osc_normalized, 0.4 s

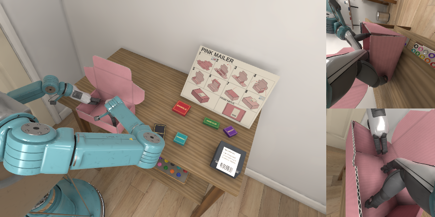R 456 -107 15, 3 2 -100, 67 74 3, 96, tips 16 -12 122, 21 106 124, 4 106 126. L 479 31 35, 67 3 -74, -4 100 0, 24, tips 15 -30 123, 21 -70 125, 4 -69 124. Base. Camera -13 -574 841, 60 24 -76, 46 -88 8

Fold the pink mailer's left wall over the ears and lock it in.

[0.042, 0.029, 0.118, 0.029, -0.046, 0.013, -0.97, 0.000, 0.000, 0.000, 0.000, 0.000, 0.000, 0.000, 0.000, 0.000, -0.001, -0.003, -0.004, 0.000, 0.000, 0.000, 0.88, 0.003, -0.046, -0.014, 0.001, 0.034, -0.005, 0.000, 0.024, -0.004, 0.000, 0.000, 0.000]
